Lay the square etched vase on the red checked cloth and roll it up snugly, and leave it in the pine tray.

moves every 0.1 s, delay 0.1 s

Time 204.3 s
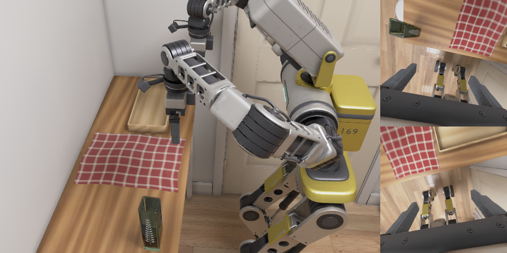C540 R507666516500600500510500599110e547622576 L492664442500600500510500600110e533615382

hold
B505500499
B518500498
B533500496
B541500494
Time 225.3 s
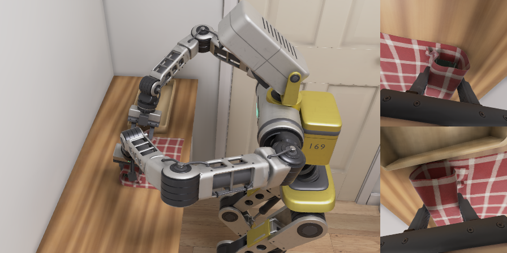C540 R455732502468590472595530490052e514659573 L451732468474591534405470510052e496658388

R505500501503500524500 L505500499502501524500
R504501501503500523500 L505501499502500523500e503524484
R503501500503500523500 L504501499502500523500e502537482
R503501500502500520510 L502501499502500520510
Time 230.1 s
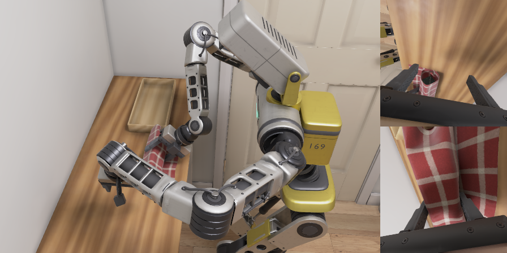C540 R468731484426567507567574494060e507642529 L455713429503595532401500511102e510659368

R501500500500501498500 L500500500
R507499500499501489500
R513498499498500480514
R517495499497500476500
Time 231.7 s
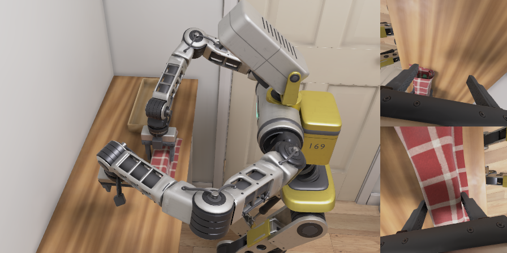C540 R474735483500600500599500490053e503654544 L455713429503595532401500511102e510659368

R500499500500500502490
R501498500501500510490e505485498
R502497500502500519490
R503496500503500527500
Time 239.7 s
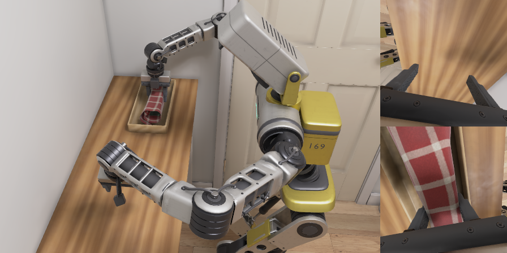C540 R465730562500600500600500491052e529661589 L455713429503595532401500511102e510659368

R488509501e490501492
R492506500
R496503500
R498501500
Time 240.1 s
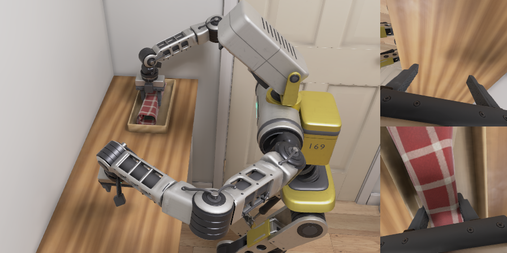C540 R461734562500600500600500491052e526662587 L455713429503595532401500511102e511660368

hold
R500499500
hold
R500500500500500500526
hold
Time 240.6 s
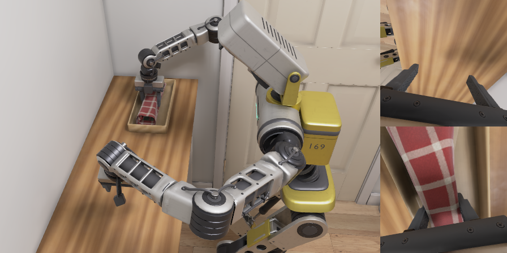C540 R460734562500600500600500491052e526662587 L455713429503595532401500511102e510660368

hold
hold
R501499501
R501488501
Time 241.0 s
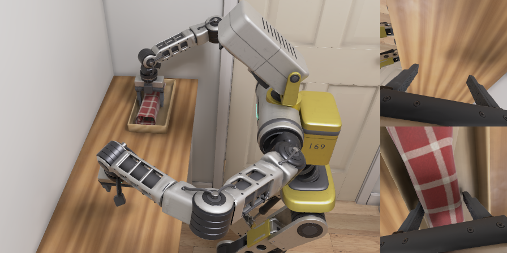C540 R460734562500600500600500491078e526662587 L455713429503595532401500511102e510660368

R500475501
R500467499
R500464495
R499459487
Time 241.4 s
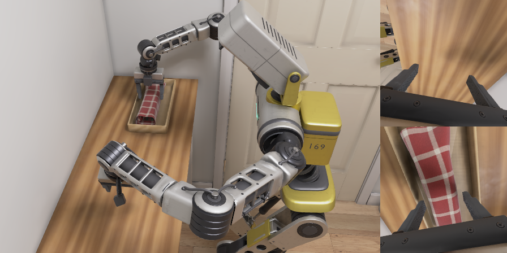C540 R460721561500600500600500491078e527657587 L455713429503595532401500511102e510660368

R497455480
R498458479e495480487
R498466482e496482487
R499481489
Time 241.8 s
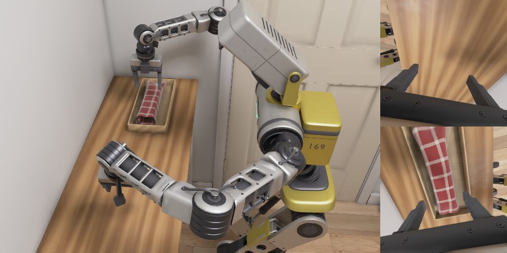C540 R459703553500600500600500491078e526649581 L455713429503595532401500511102e510660368

hold
hold
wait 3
R500501501
hold
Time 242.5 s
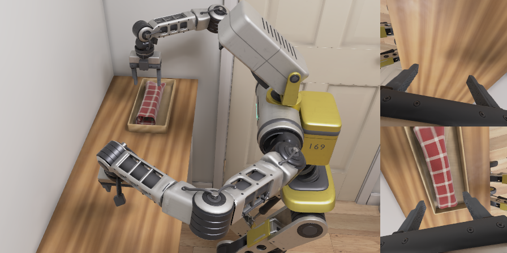C540 R459702552500600500600500491078e525648581 L455713429503595532401500511102e510660368

hold
hold
hold
hold
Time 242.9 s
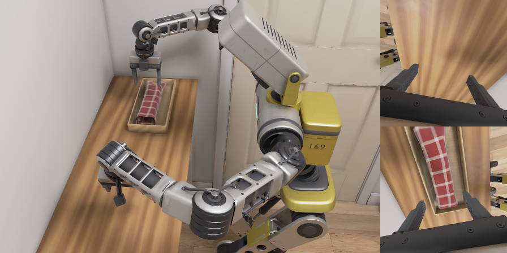C540 R459702552500600500600500491078e525648581 L455713429503595532401500511102e511660368

hold
hold
hold
hold
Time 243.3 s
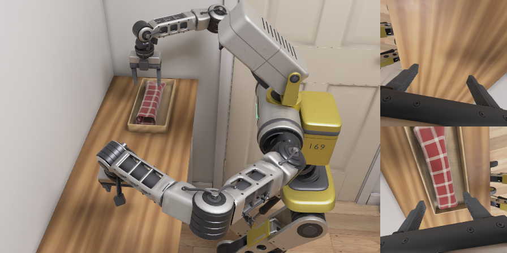C540 R459702552500600500600500491078e525648581 L455713429503595532401500511102e511660368

done
